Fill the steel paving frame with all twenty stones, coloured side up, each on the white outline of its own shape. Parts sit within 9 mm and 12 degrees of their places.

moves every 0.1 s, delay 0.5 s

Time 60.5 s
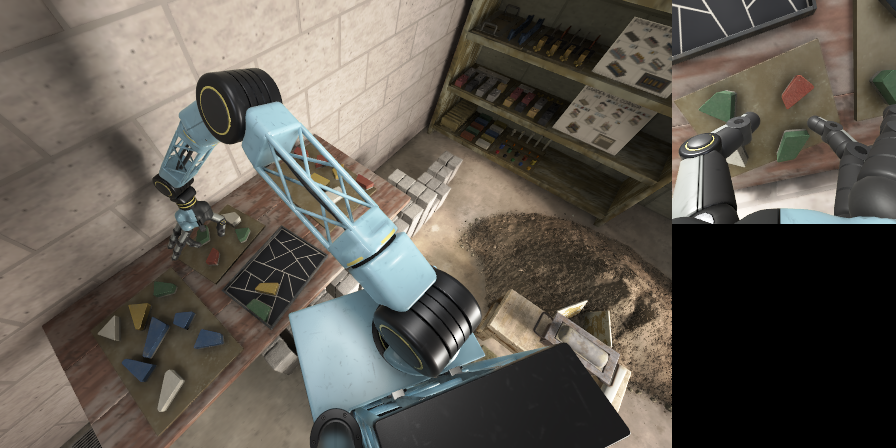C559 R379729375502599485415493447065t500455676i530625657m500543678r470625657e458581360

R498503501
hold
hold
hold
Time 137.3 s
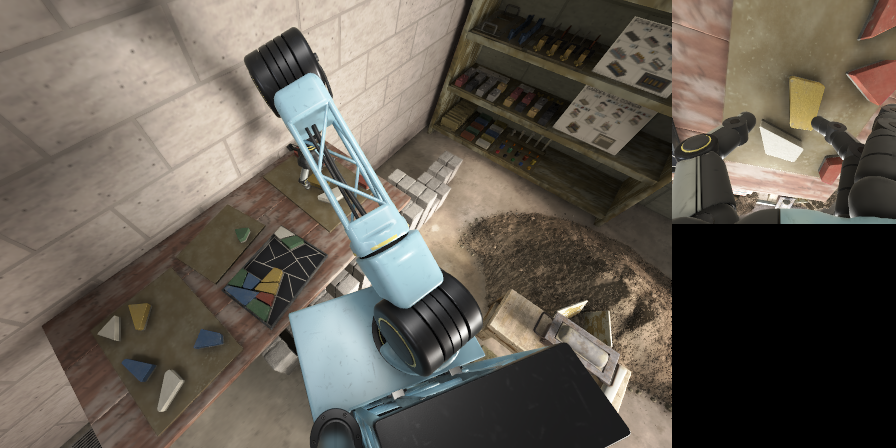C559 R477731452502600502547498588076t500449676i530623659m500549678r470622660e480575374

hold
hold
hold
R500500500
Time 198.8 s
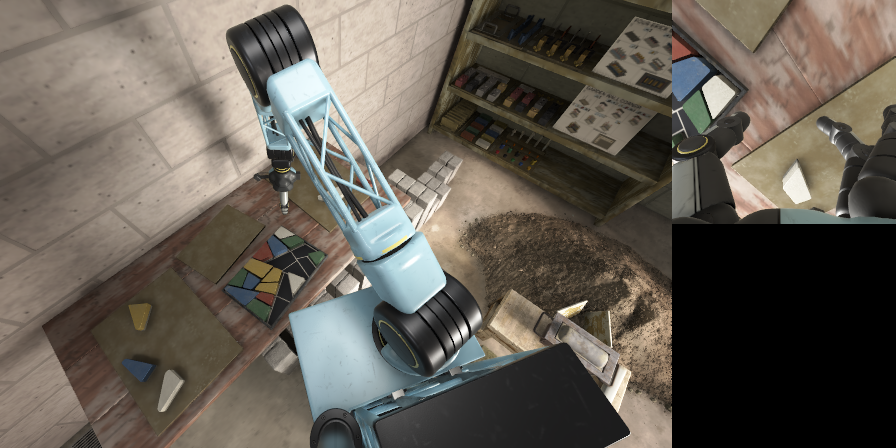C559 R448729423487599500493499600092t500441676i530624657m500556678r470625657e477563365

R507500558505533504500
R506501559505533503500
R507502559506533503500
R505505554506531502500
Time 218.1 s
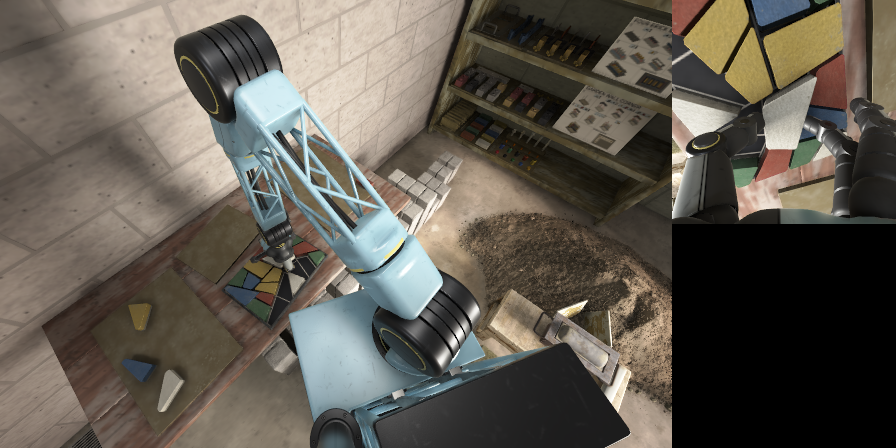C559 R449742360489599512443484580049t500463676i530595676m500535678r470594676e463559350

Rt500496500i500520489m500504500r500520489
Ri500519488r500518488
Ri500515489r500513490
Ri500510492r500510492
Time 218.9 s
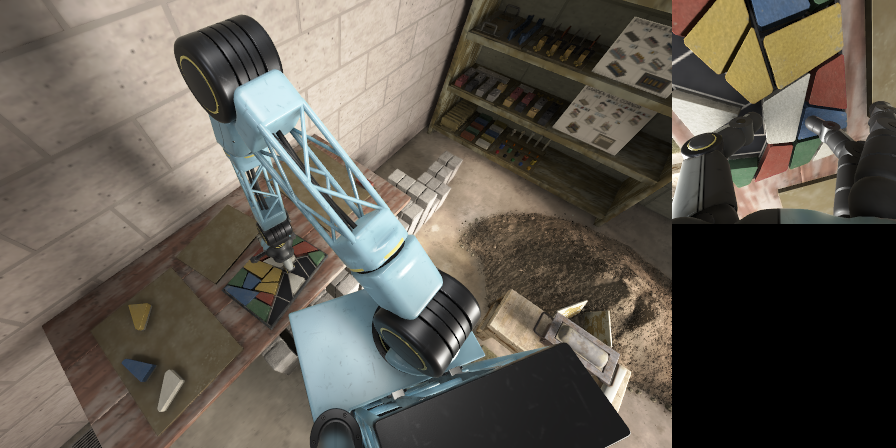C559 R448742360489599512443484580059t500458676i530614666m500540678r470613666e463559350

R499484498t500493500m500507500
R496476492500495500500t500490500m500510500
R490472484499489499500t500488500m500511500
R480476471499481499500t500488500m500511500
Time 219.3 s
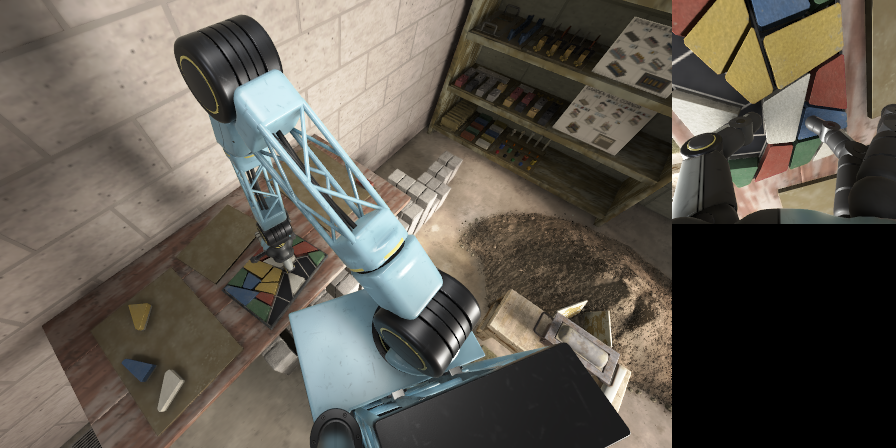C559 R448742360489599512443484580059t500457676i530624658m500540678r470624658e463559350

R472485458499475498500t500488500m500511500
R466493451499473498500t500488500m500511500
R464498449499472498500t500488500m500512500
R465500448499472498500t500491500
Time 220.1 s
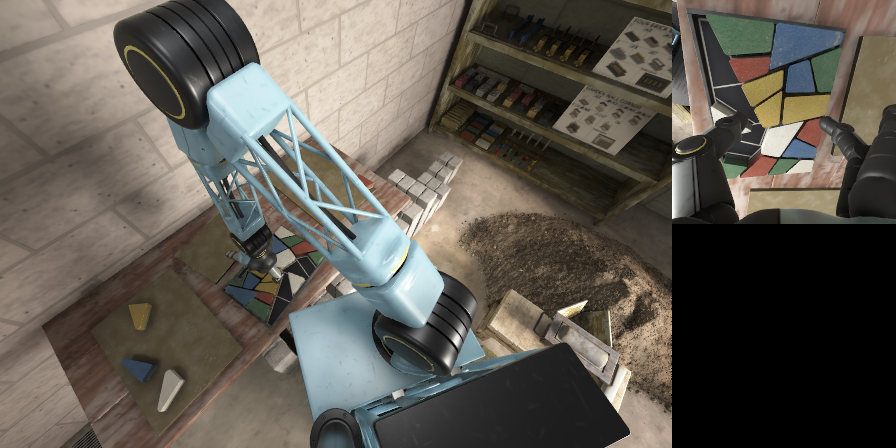C559 R435729340487599506415486550102t500436676i530624657m500562678r470624657e460546332

R465500447500472499500
R465500448500473498500
R464500448500473498500
R464500447501472499500
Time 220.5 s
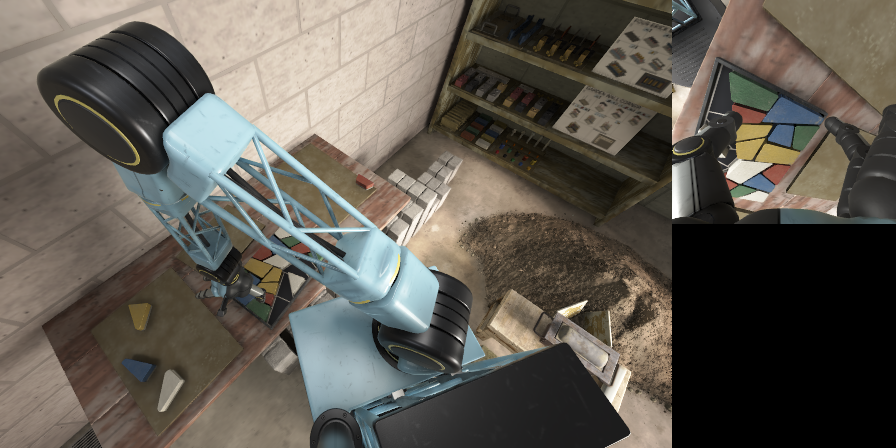C559 R420729316490599500401490510115t500430676i530624657m500568678r470624657e450547315

R465500447501472499500
R465500447501472499500
R465502448501472499500
R466504450501473499500
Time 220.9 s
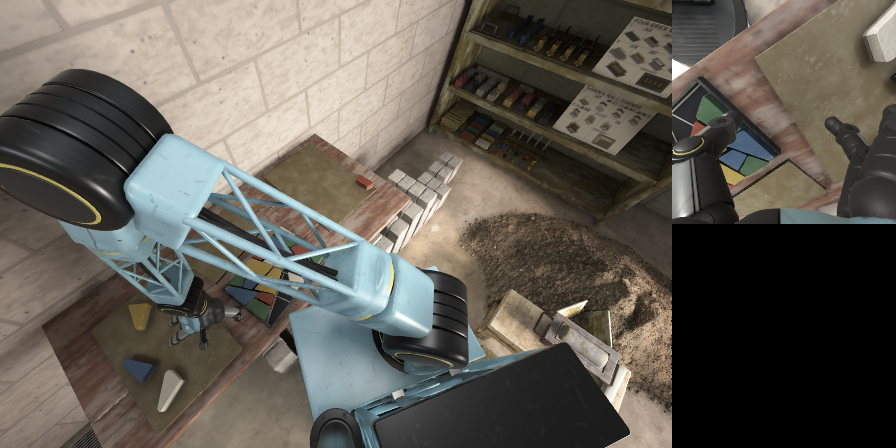C559 R404729293494600497405493469115t500430676i530624657m500568678r470624657e443549298

R469507452501474500500
R475508461501478500500
R482508472501483500500
R489507484500489501500
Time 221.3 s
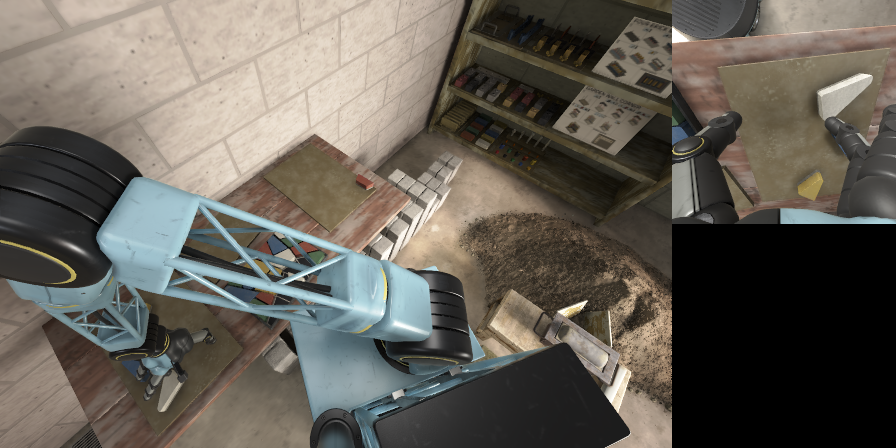C559 R389729270497600497427496432115t500430676i530624657m500568678r470624657e438554285

R495505493500495501500
R499502498
hold
hold
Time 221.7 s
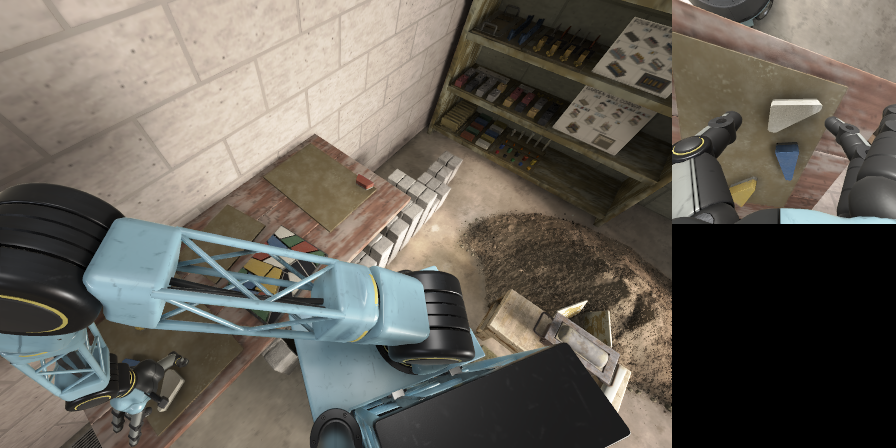C559 R377732252500600499456499410115t500430676i530624657m500568678r470624657e432563277

hold
hold
R500506500t500507500m500497500
R500512501t500509500m500496500
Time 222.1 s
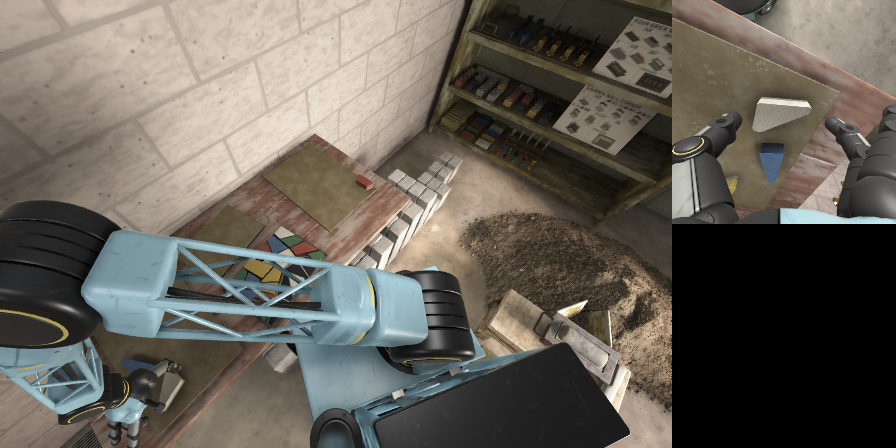C559 R375734248500600499463499407115t500430676i530624657m500568678r470624657e430567274

R500518501t500506500m500496500
R500519501t500502500m500496500
R500516500m500496500
R500511500m500496500
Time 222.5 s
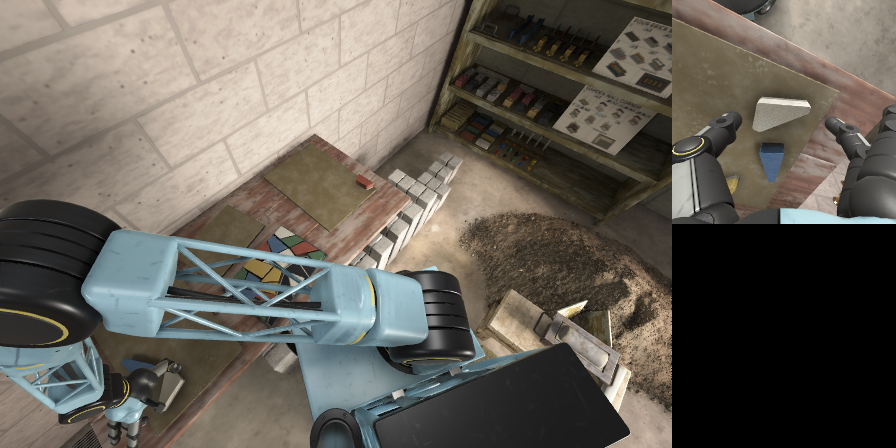C559 R374734248499600499462499407115t500430676i530624657m500568678r470624657e430567274

R501507500t500502500m500495500
Rt500503500m500495500
R500500500t500504500m500495500
Rm500495500
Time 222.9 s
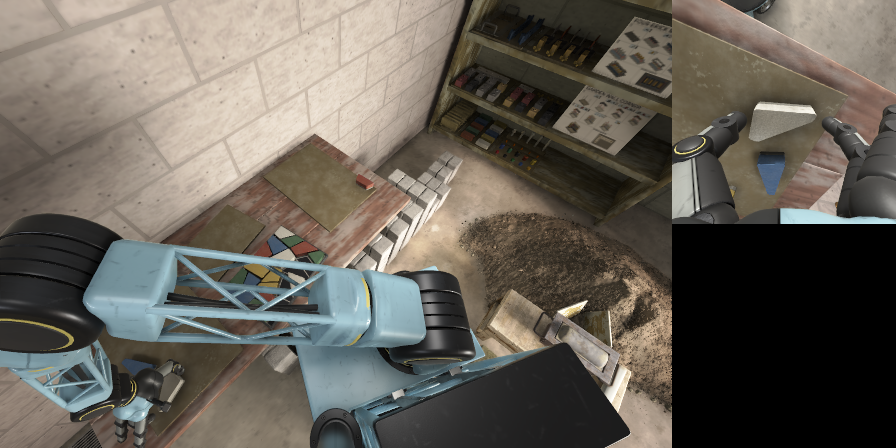C559 R374741249500600499462499407104t500436676i530624657m500563678r470624657e427572274

Rt500503500m500495500
Rt500503500m500495500
Rt500503500m500500499
Rt500499500m500499500
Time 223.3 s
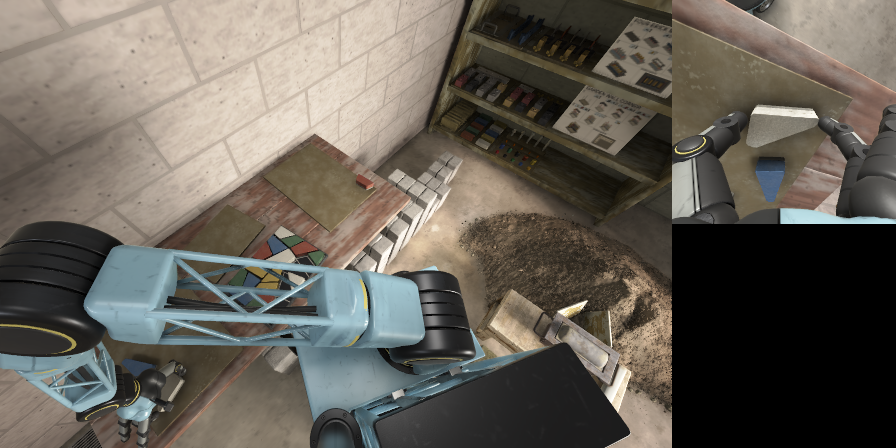C559 R374744249499600499462499407097t500438676i530624657m500558678r470624657e426575273

Rt500505500i500497502m500490499r500498502
Rt500512500i500493506m500480499r500495505
Rt500516499i500492506m500474497r500493506
Rt500516499i500492506m500476497r500492506
R500498500t500519499i500492506m500474496r500492506
R500492500i500492505r500492506e503493498
R501483500i500492505r500492505
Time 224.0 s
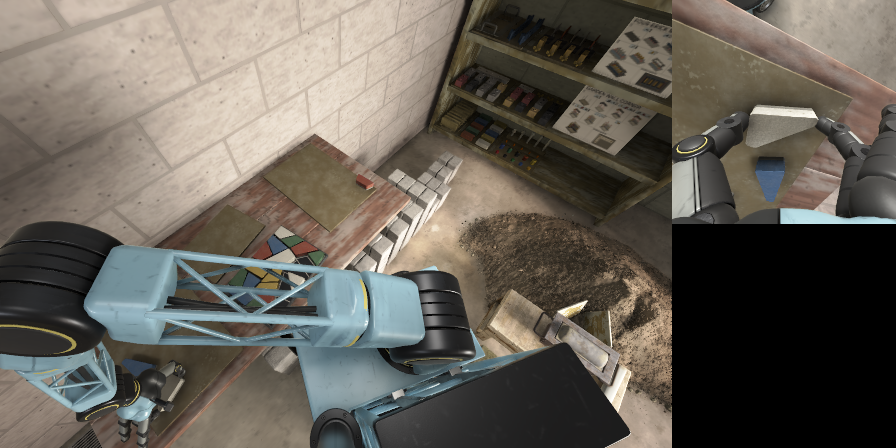C559 R374744249499600499462499407088t500441676i530622659m500552678r470623658e426575273

R502474501500502500500i500492505r500492505
R504470505500505500500i500492505r500492505
R509474512500514500500i500492505r500492505
R519483520500523500500i500491504r500493504
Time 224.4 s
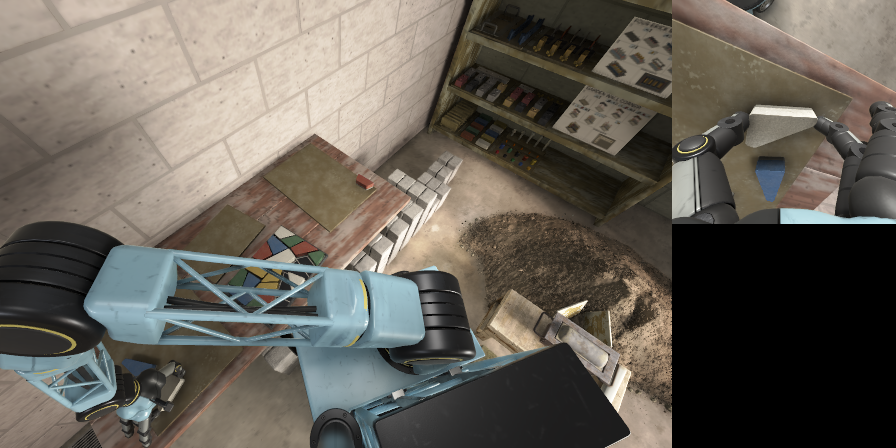C559 R374744248499600499462499407086t500442676i530613666m500551678r470614665e426575273

R527491530500531500500
R533496537500535500500
R536499541500537499500
R537499542501537499500r500498501
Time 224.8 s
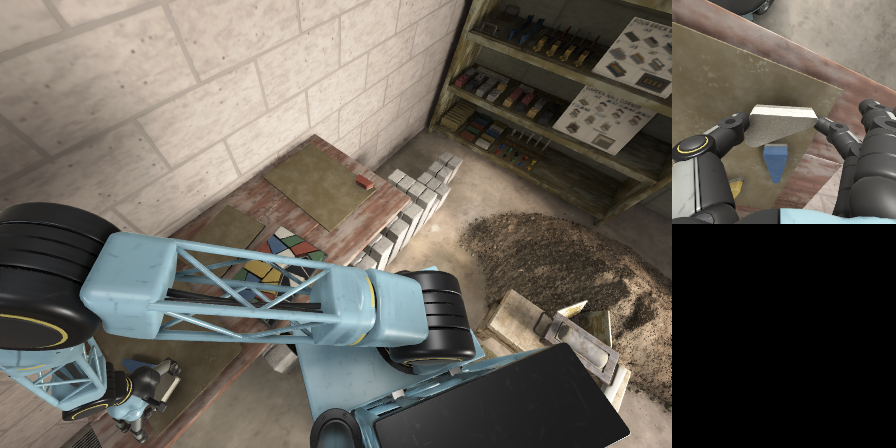C559 R375735249499600499459499409085t500442676i530604672m500551678r470605671e430567274

R536499541501537499500
R537499540500537499500
R536499541500537500500
R537499542501537500500
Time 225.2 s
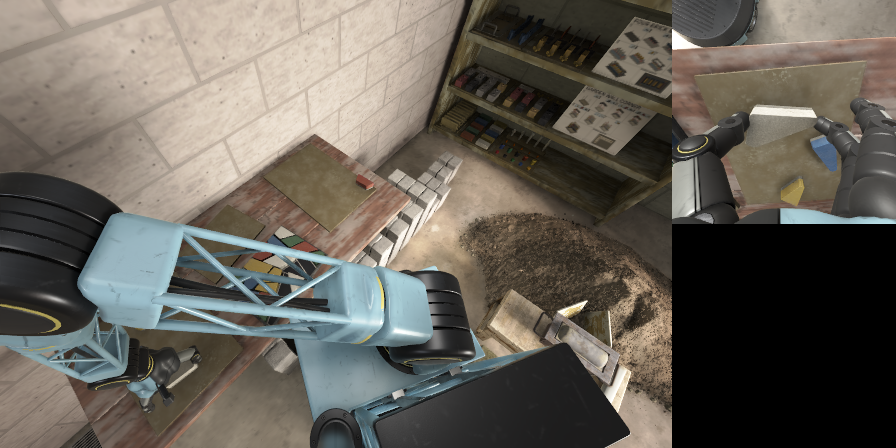C559 R385730261498600499425498434085t500442676i530595676m500551678r470599675e435557275

R537499541501537499500
R536498540500537499500
R536499541500537500500
R537499541500537499500
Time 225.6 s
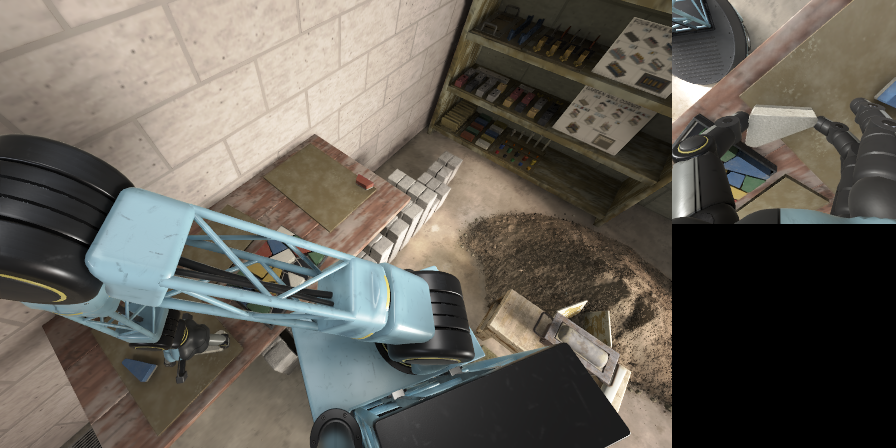C559 R403730281498600500400498492085t500442676i530595676m500551678r470597676e439552280

R537499540500536499500
R536499540501536500500
R537500541501537500500
R536501540500537500500
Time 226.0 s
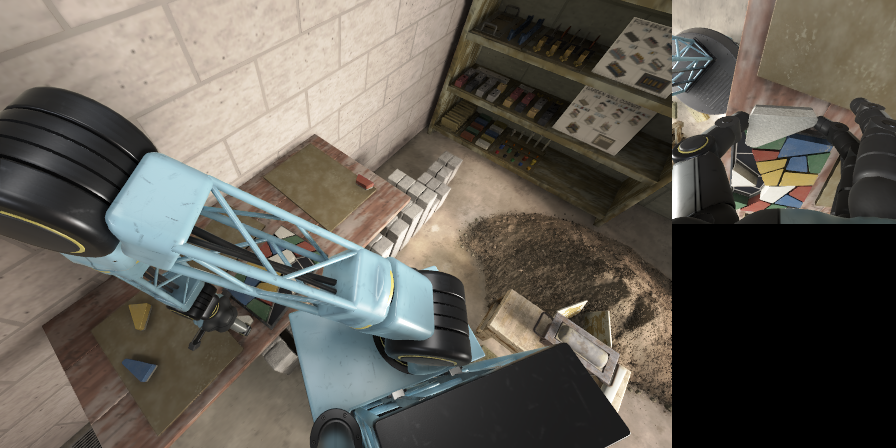C559 R418730299498600501412498547085t500442676i530595676m500551678r470597676e442549290

R534503538500536500500
R531505534500534499500
R524507526500528499500
R517507518500520500500
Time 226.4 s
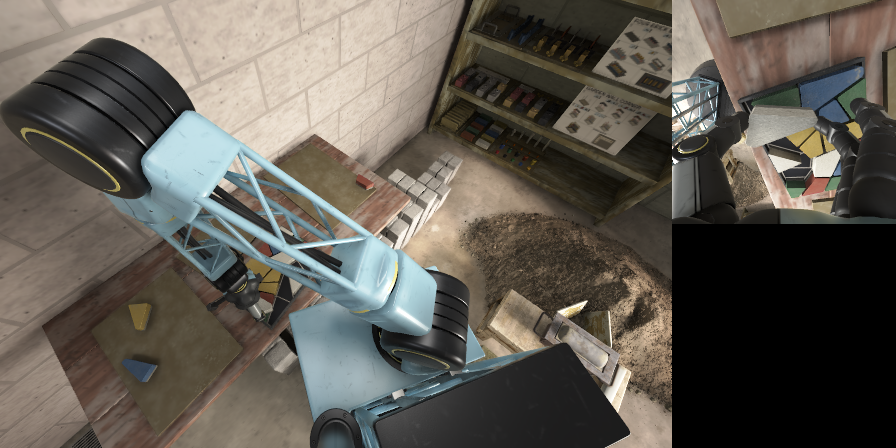C559 R434730317499600502451498587085t500442676i530595676m500551678r470597676e447547306

R510505510500511500500
R504502504500505500500
R500500501
hold
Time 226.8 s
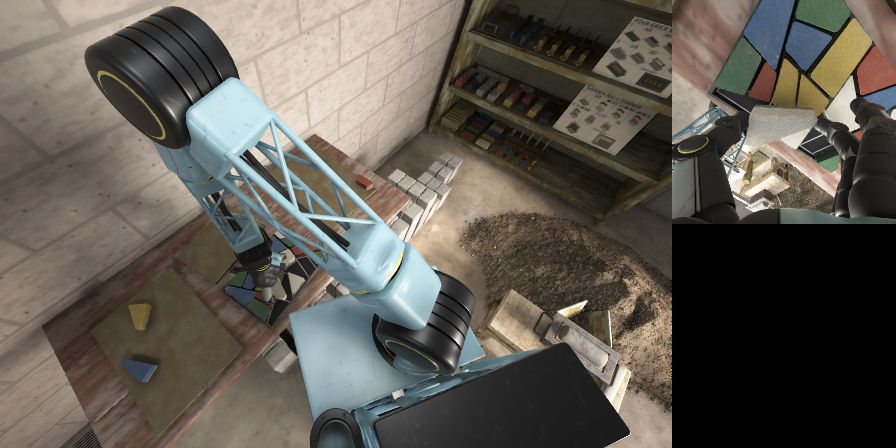C559 R448732332500600502502498600085t500442676i530595676m500551678r470597676e454548325

hold
hold
hold
Ri500506498r500507496
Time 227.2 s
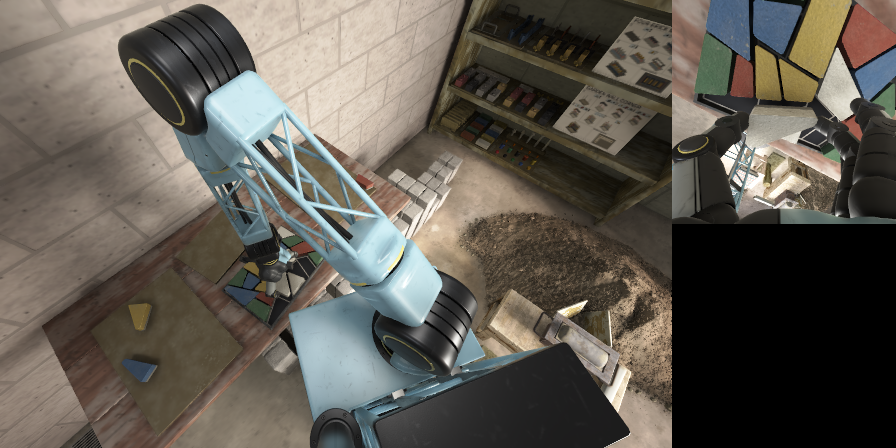C559 R451734336500600501517499598085t500442676i530595676m500551678r470597676e458550334

Ri500510495r500510495
Ri500510495r500509495
Ri500509495r500509494
Ri500509494r500509494
Ri500509494r500509494
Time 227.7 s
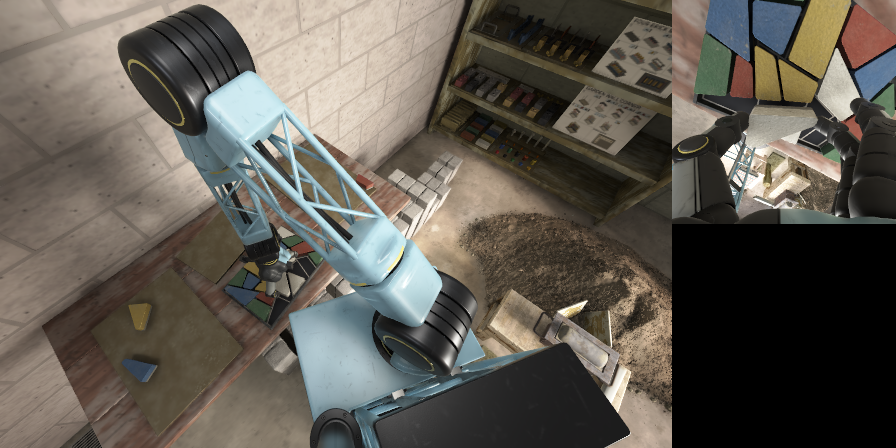C559 R451734337500600501517499599085t500442676i530595676m500551678r470597676e458550334

Ri500509494r500509493
Ri500509494r500505496
hold
hold
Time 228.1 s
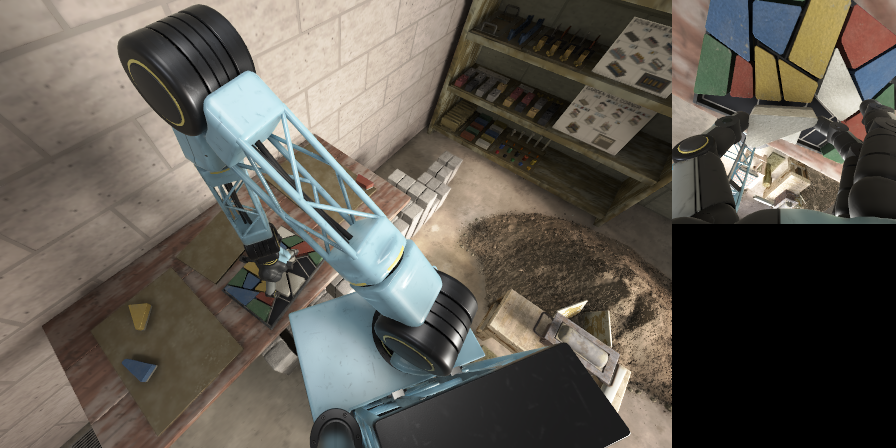C559 R451734337500600501517498599086t500442676i530606670m500551678r470608670e458550334

R501501501499502499500
R502503501
R501506501499502499500
R501508501
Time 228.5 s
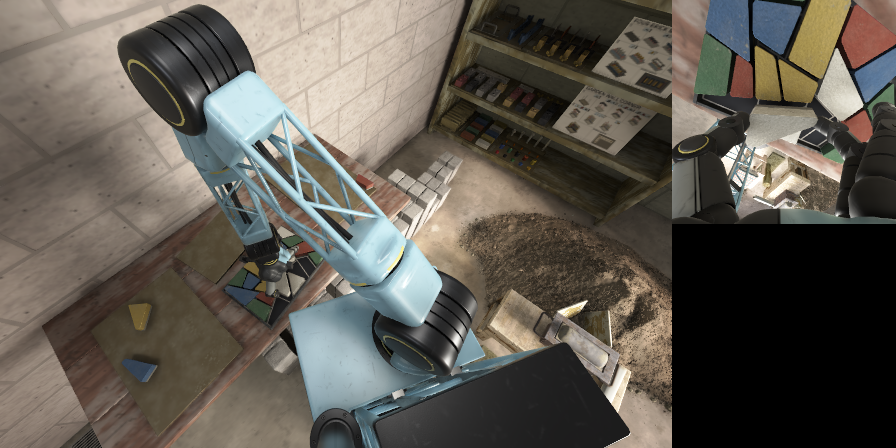C559 R451734337500600501517498599085t500442676i530616664m500551678r470618663e458550334

R501511500501501499500
R500513499502500499500
R499513499502500499500
R500512499503500498500
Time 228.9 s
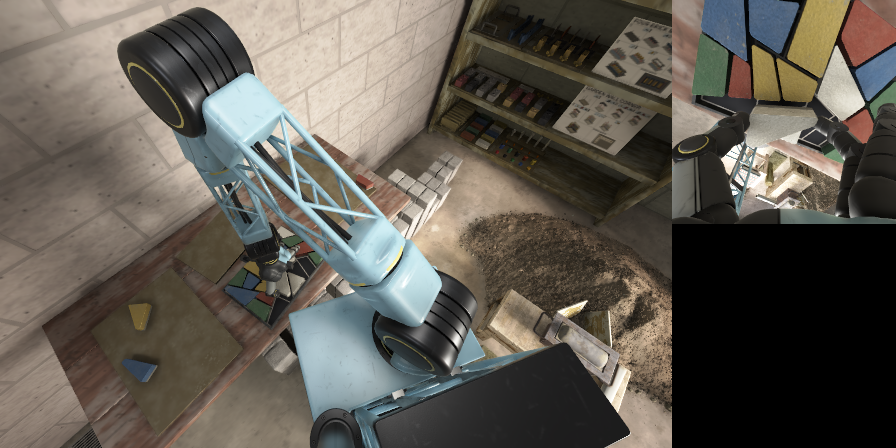C559 R452736337501600501519499598085t500442676i530621661m500551678r470620661e457551334

R501509500
R500507499502500499500
R501504500
R500502500501500500500
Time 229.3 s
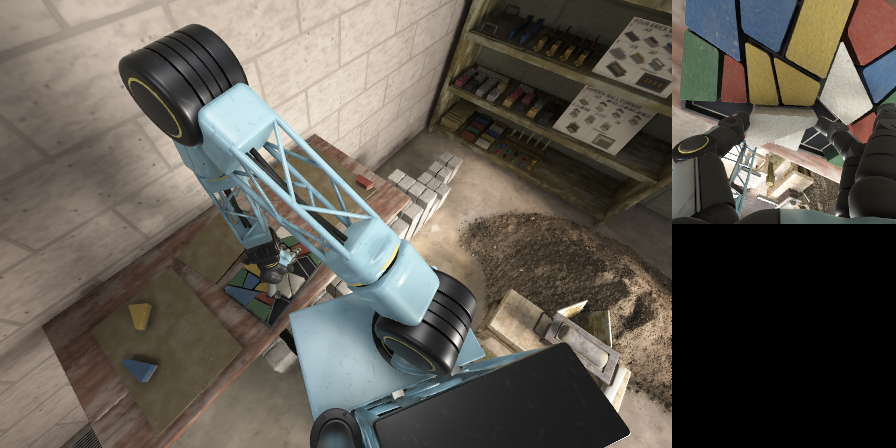C559 R452741337503600502520498598085t500442676i530621661m500551678r470620661e454556335

hold
hold
hold
R501500500t500514500i500503497m500480498r500503498
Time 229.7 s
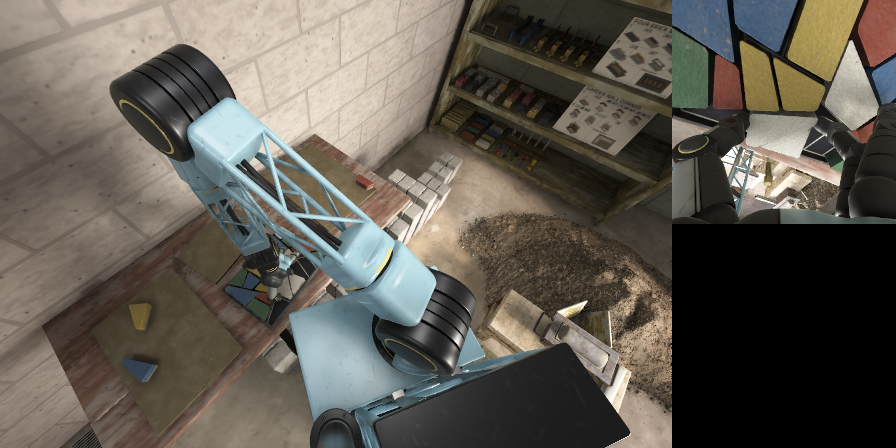C559 R452745337505600505520494598085t500442676i530621661m500551678r470620661e449561332

Rt500505500i500501499m500493500r500501499
Rt500499500i500500501m500499500r500499501
Rm500500499
Rt500499500m500500499
Rt500499500
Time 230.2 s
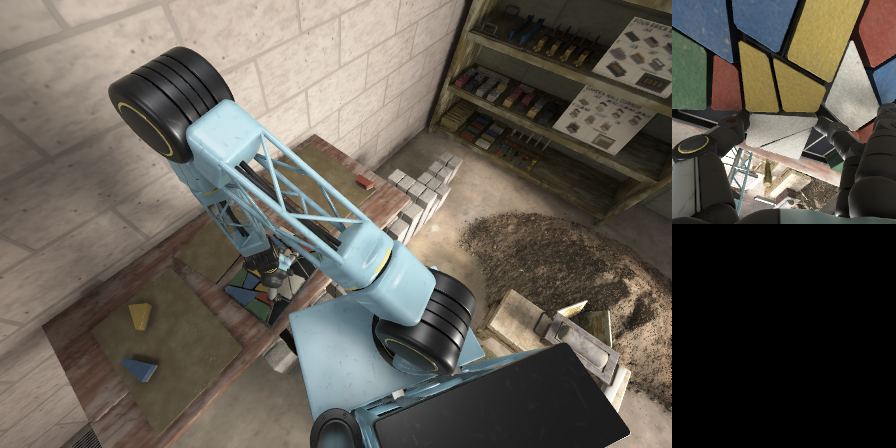C559 R452745337504600506520494598085t500443676i530621661m500551678r470620661e448561332

Rt500497500m500502500
Rt500496500m500504501
hold
Rt500499500i500502498m500504500r500502498
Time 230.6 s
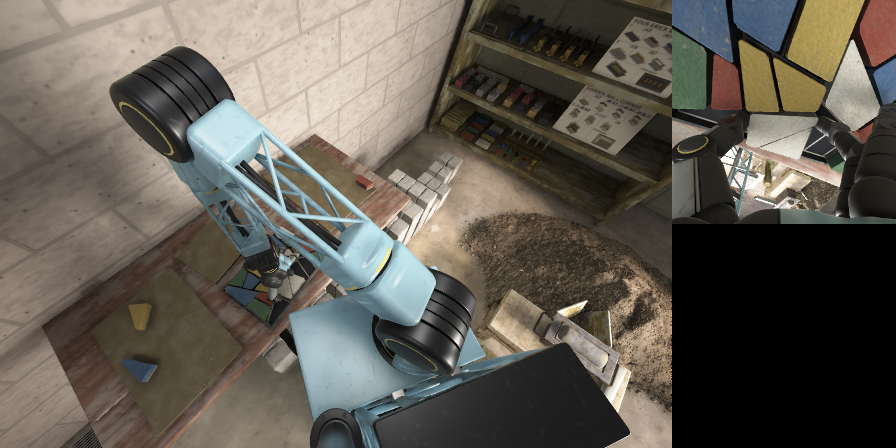C559 R452746337504600506520494598089t500441676i530621660m500554678r470619662e448561333

Ri500503497r500504497
Rt500501500i500504496r500504496
Rr500504496
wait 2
R500490500t500503500i500505495m500496500r500501499
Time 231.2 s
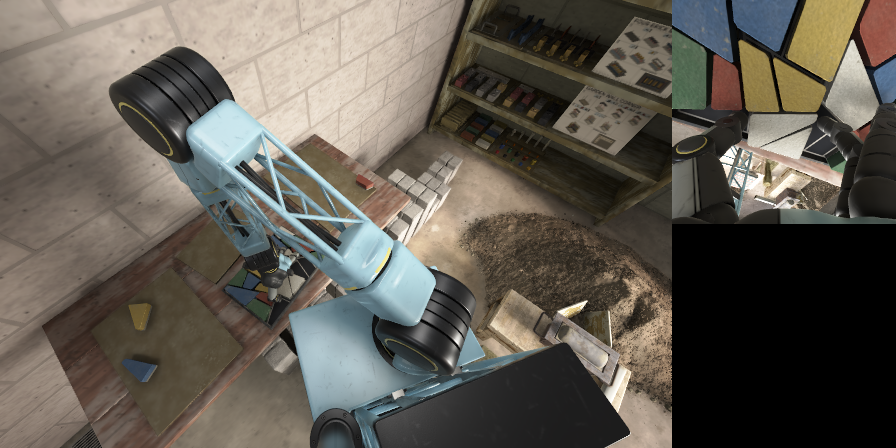C559 R452746337504600506520493598097t500438676i530620661m500558678r470620661e448561332

R499480499t500507500m500493500
R493470495t500510500m500490500
R485466490t500509500m500489500
R473472483500501500500t500507500m500489500
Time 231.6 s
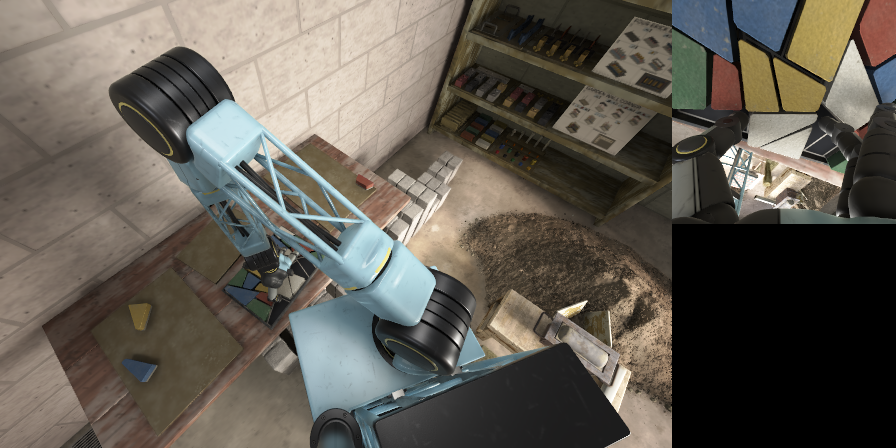C559 R452746337504600506520493598097t500439676i530619662m500559678r470624658e448561332

R466482477500502500500t500507500m500495500
R460491474500502500500t500504500m500495500e485497448
R454496471500502500500t500505500e485503453
R451499469500502500500t500501500m500498500e484508450
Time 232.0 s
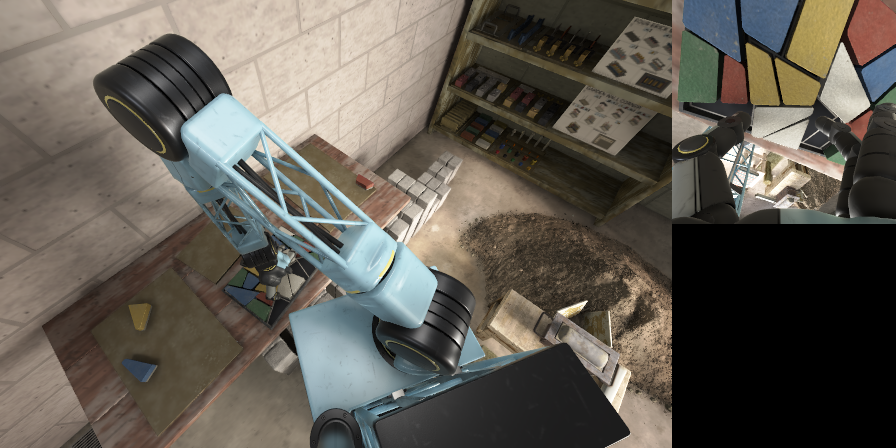C559 R450738336504600506520494598086t500444676i530619662m500553678r470624657e449554326

R449500467500502501500t500506499i500504497m500491499r500497503e484511448
R448501465t500502500i500505495m500499500r500501500
R448501466500502501500t500504499i500504496m500495499r500499501
R448500466499502501500t500501500i500503497m500504500r500501499
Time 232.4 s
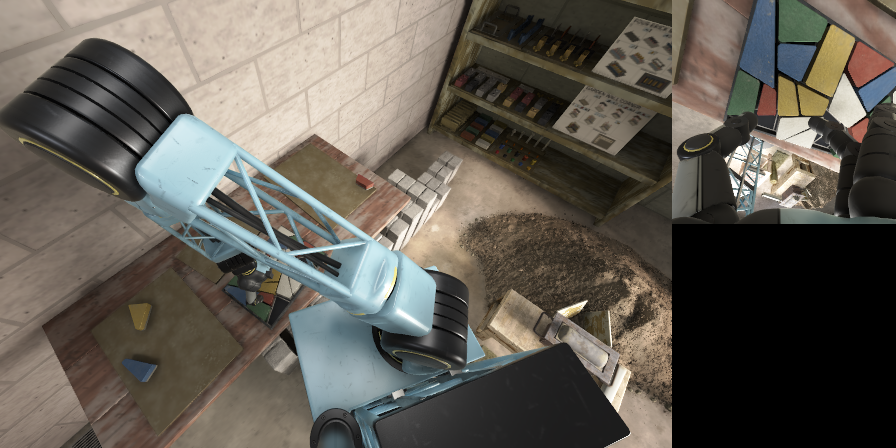C559 R437729327504600505522494597069t500452676i530619662m500544678r470624657e446547303

R448500466499502501500
R448500467500502502500r500504496
R448500466500502502500
R448500466500502501500
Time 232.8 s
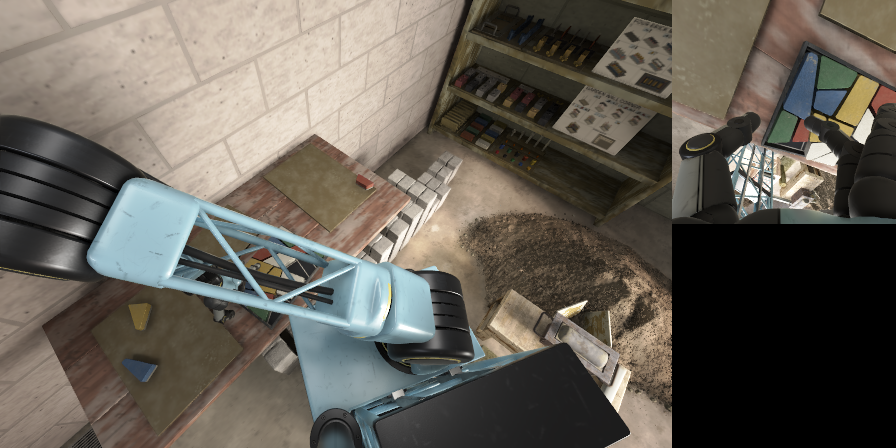C559 R415729313504600505525494597059t500456676i530622660m500538678r470624658e439551281

R448501467500502501500
R449501466499502502500r500504496
R449501467499502502500
R450503468
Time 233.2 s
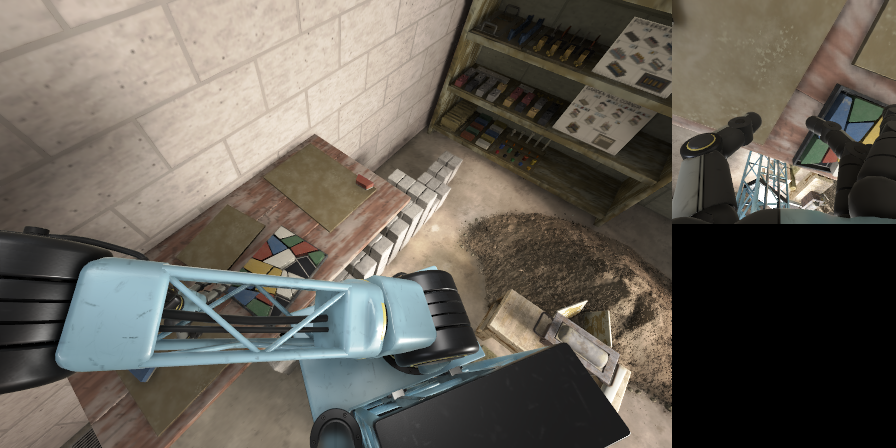C559 R393729298503600504529495596061t500457676i530624657m500541678r470622659e435559262

R452506469500502502500
R459508473
R470509480499501501500
R481508488499501501500
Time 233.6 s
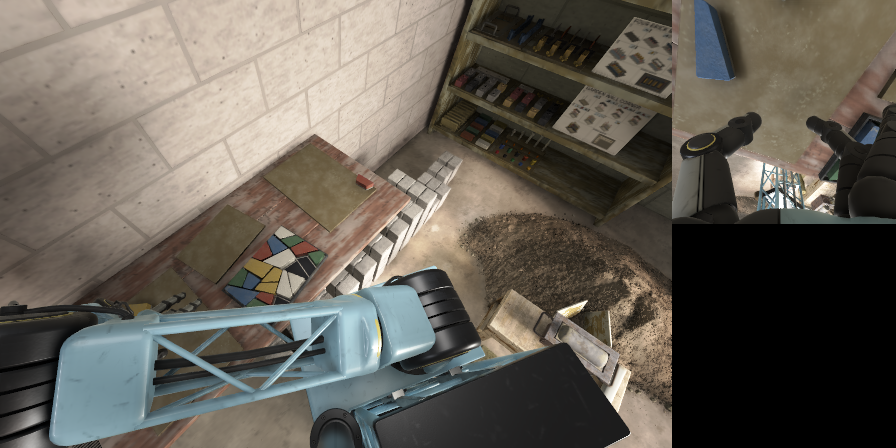C559 R370729283502600503532496595061t500457676i530624657m500542678r470622659e432569249

R490505494
R497503498
hold
hold
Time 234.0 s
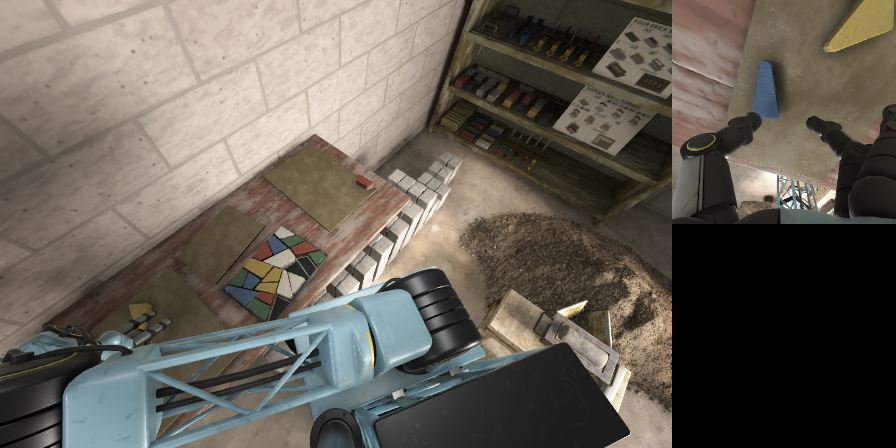C559 R350731269502600504534496594061t500457676i530624657m500542678r470622659e429582242

R500499500
hold
hold
hold
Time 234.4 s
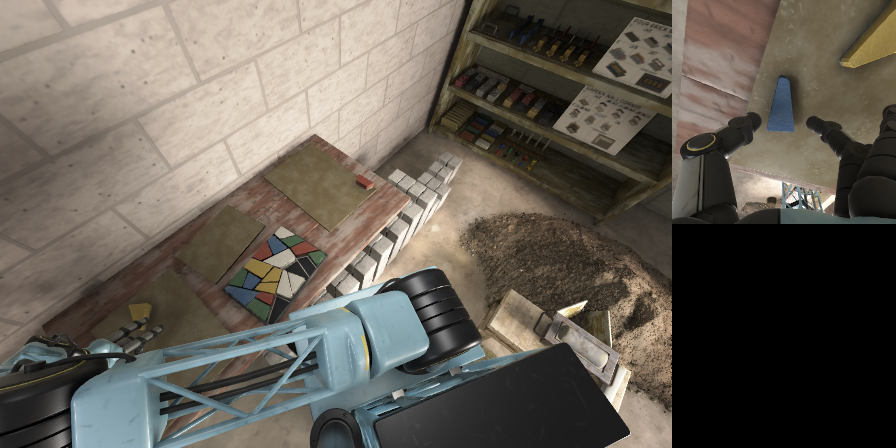C559 R344734266501600503535497594061t500457676i530624657m500542678r470622659e427588241

R501506499t500503500m500498500r500503497
R501512498t500505500m500496500
R501517498t500505500e497513498
R501518499t500505500m500496500r500503497e497514497
R501516500t500505500m500496500
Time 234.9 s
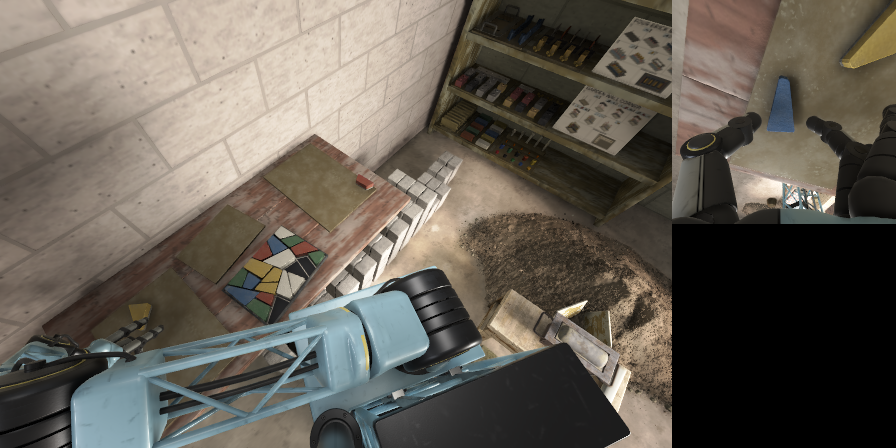C559 R344734265501600503535497594061t500457676i530624657m500542678r470622659e427588241

R500511500t500505500m500496500
R501506500t500505500m500496500
R500502500t500505500m500496500
R500500500t500505500m500496500
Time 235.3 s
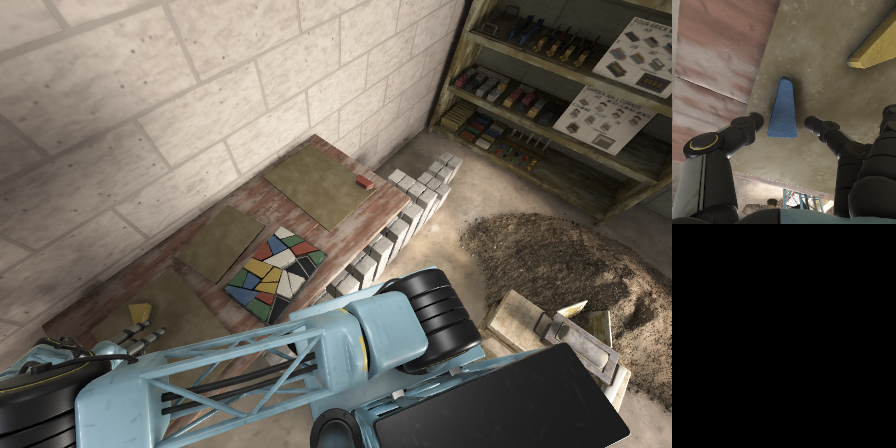C559 R344739265501600503535497593054t500461676i530624657m500538678r470621660e426591241

Rt500505500m500496500
Rt500505500m500496501
Rt500501500m500496501
Rt500499500m500496500
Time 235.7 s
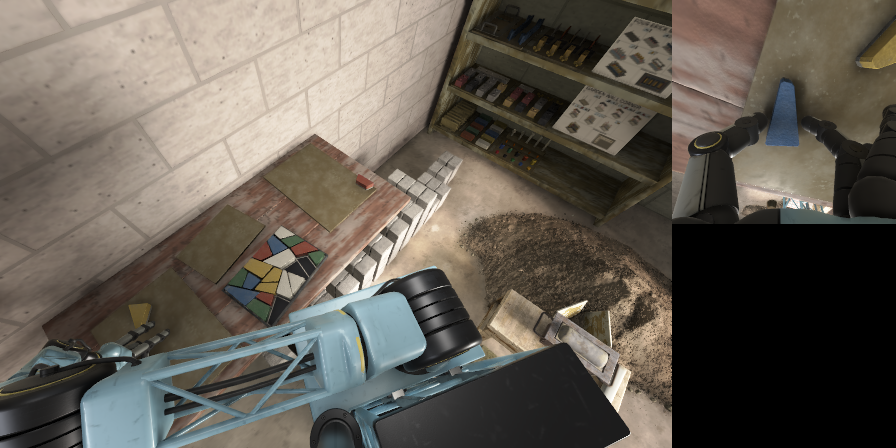C559 R345744265501600503535497594044t500466676i530624657m500534678r470621661e425595241

Rt500504499i500499501m500495498
Rt500511497i500494505m500487496r500500499
Rt500517495i500493506m500480493r500497503
Rt500517494i500492506m500478492r500494505
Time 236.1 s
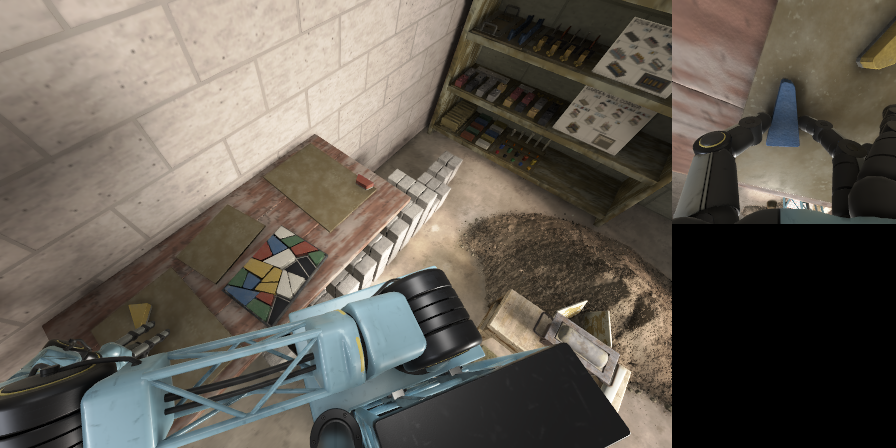C559 R344744265501600503535497594035t500471676i530624657m500529678r470621661e425595241

Ri500492506m500477492r500494505
R500498500t500516495i500492506r500493505
R500491500i500492505
R501483500i500492505r500496503
R502475501500499500500i500492505r500496503
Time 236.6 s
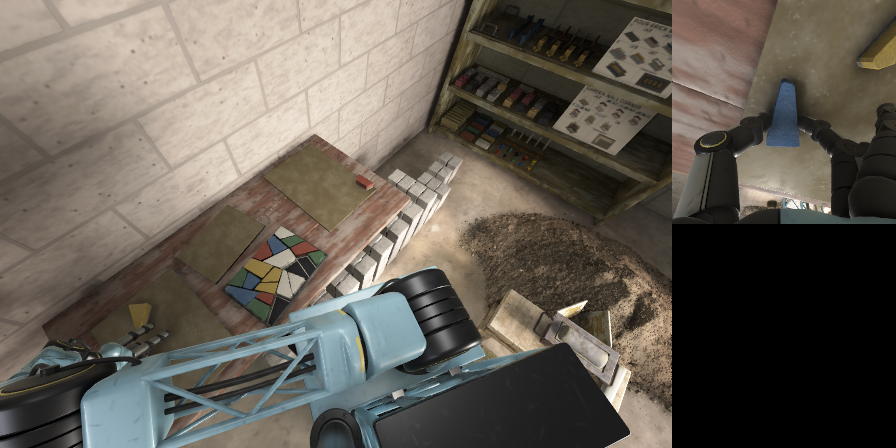C559 R344744265501600503535497594031t500472676i530619662m500527678r470617664e425595241

R506471503500497500500i500492505r500497502
R517474508500491500500i500492504r500499500
R531483514500485500500
R545491521500480499500i500495502r500499500
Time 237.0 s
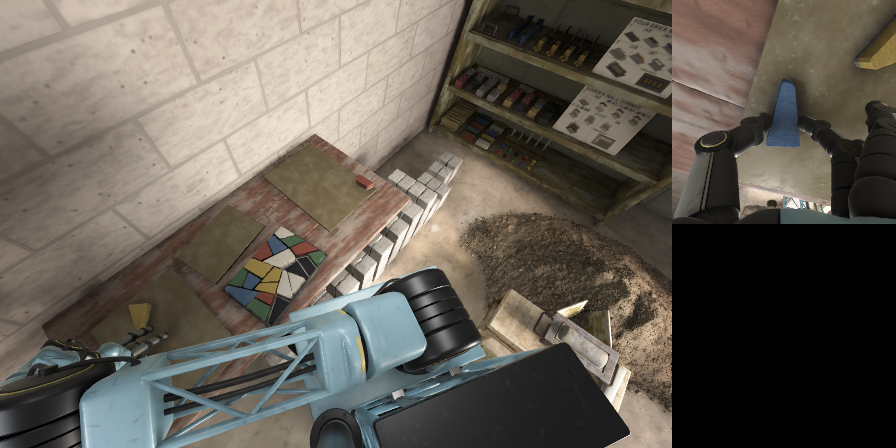C559 R345742265501600503535497594031t500473676i530609669m500527678r470610669e425594241

R555496526500477499500i500497502r500495503
R560498527500476499500r500493504
R560498527500476499500
R560498527500476499500
